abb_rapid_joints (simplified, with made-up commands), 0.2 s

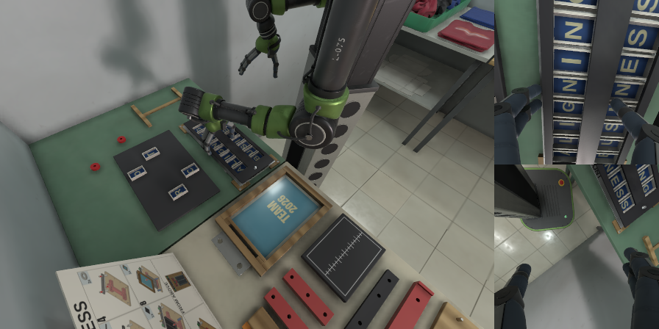R joints 2 -62 143 -1 -109 -2, 80 -222 1012, 22 0 -98, 98 0 22, 126, tips 0 -75 146, 12 74 147, -12 74 147. L joints -34 -10 95 37 -103 67, 273 11 880, -2 0 -100, -86 -51 2, 97, tips 0 57 145, 12 -57 147, -12 -57 147. Torso joints 803. Base. Camera 300 590 1534, -14 -57 -81, -98 18 4
T_ROB_R: MoveAbsJ [1.8,-61.7,143.2,-0.8,-108.9,-1.9], v10, fine, tool0;
T_ROB_R: g_MoveTo 126.1;
T_ROB_R: Set_thumb [0.0,-75.0,145.5];
T_ROB_R: Set_index [11.5,73.8,146.7];
T_ROB_R: Set_middle [-11.5,73.8,146.7];
T_ROB_L: MoveAbsJ [-33.9,-9.7,94.8,37.1,-103.1,67.4], v10, fine, tool0;
T_ROB_L: g_MoveTo 97.4;
T_ROB_L: Set_thumb [0.0,57.5,145.0];
T_ROB_L: Set_index [11.5,-57.1,146.8];
T_ROB_L: Set_middle [-11.5,-57.0,146.7];
Set_torso [802.8];
Set_base [0.0,0.0,0.0];

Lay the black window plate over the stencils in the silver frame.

T_ROB_R: MoveAbsJ [1.7,-61.7,143.2,-0.8,-109.0,-1.8], v10, fine, tool0;
T_ROB_R: Set_thumb [0.0,-74.8,145.6];
T_ROB_R: Set_index [11.5,73.6,146.8];
T_ROB_R: Set_middle [-11.5,73.6,146.8];
T_ROB_L: MoveAbsJ [-34.0,-9.7,94.8,37.0,-103.1,67.5], v10, fine, tool0;
T_ROB_L: g_MoveTo 108.7;
T_ROB_L: Set_thumb [0.0,63.5,145.0];
T_ROB_L: Set_index [11.5,-62.0,146.8];
T_ROB_L: Set_middle [-11.5,-62.0,146.7];
Set_base [0.1,0.2,0.0];
